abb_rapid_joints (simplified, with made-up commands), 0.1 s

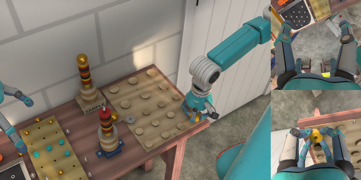R joints 55 66 -72 129 69 -80 61, 333 -259 9, 0 0 -100, 97 25 0, 27, tips 0 -20 123, 20 0 123, 0 20 123, -20 0 123. L joints 119 58 -93 74 -59 99 -50, 508 249 374, 0 0 -100, 0 -100 0, 126, tips 0 73 123, 73 0 123, 0 -73 123, -73 0 123. Torso joints 431. Camera 109 336 819, 42 -52 -74, -79 -61 -2
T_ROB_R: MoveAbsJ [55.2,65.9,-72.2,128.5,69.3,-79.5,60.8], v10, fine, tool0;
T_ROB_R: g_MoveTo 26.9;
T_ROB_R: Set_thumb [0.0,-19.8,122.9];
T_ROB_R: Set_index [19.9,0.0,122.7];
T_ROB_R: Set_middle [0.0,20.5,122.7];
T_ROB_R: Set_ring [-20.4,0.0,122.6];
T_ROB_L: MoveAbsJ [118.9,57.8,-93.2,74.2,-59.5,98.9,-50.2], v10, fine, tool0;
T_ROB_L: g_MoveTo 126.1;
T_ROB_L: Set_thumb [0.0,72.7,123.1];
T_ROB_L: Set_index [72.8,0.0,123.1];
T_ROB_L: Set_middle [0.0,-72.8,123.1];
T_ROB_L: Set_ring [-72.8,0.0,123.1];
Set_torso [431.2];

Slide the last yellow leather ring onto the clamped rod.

T_ROB_R: MoveAbsJ [55.4,66.0,-72.0,128.6,69.6,-79.6,60.8], v10, fine, tool0;
T_ROB_R: g_MoveTo 11.2;
T_ROB_R: Set_thumb [0.0,-7.4,116.2];
T_ROB_R: Set_index [1.8,0.0,113.5];
T_ROB_R: Set_middle [0.0,1.2,113.3];
T_ROB_R: Set_ring [-3.0,0.0,114.1];
